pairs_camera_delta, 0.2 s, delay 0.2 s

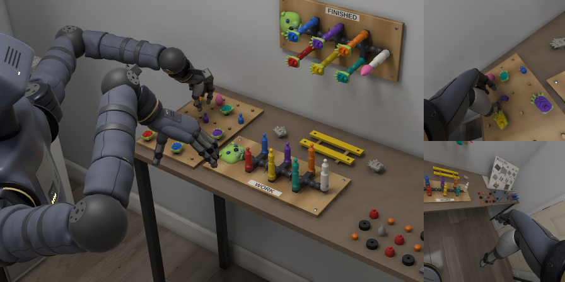R -57 36 1466, 7 81 58, 100 -9 0, 96, tips 15 -12 123, 21 106 124, 4 106 125, -13 107 122, -28 104 102. L -23 -110 2089, 7 81 58, -57 51 -65, 15, tips 14 -25 124, 15 -68 125, 7 -44 74, -10 -40 66, -22 -39 59. Base. Camera 1205, -7 -81 -58

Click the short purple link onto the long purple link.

R: position x=+0 y=+0 z=+0 | L: position x=+3 y=+25 z=+18 rotation rx=+0.0 ry=-0.3 rz=-0.2 grip=-1 thumb thumb_x=+0 thumb_y=+0 thumb_z=+0 index index_x=+0 index_y=+0 index_z=+0 middle middle_x=+0 middle_y=+0 middle_z=+0 ring ring_x=+0 ring_y=+0 ring_z=+0 little little_x=+0 little_y=+0 little_z=+0 | base forward=+0 left=+0 turn_left=+0.0
